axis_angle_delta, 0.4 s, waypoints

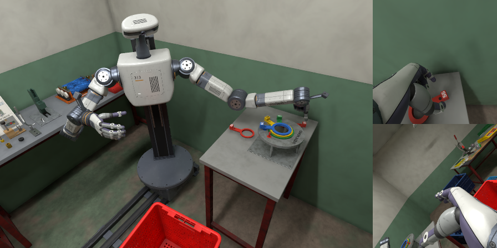R 523 -91 1113, -3 100 -7, 100 3 7, 96, tips 15 -12 123, 21 106 124, 4 106 125, -13 107 122, -28 104 102. L 333 846 847, 11 26 -96, 91 -40 0, 36, tips 15 -12 125, 15 -81 126, 6 -44 75, -10 -40 66, -21 -39 59. Base. Camera 1277 100 1653, -78 6 -62, 13 99 -7

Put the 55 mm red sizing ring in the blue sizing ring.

right position: 0.0 0.0 0.0
left position: 0.1 0.3 -2.0; rotation: -0.85 0.32 0.41 1.2; gripper: 2.4; thumb: 0.0 -0.4 -0.1; index: 0.0 0.6 -0.1; middle: 0.0 0.0 -0.1; ring: 0.0 0.0 -0.1; little: 0.0 0.0 0.1
base: 0.0 0.0 0.0
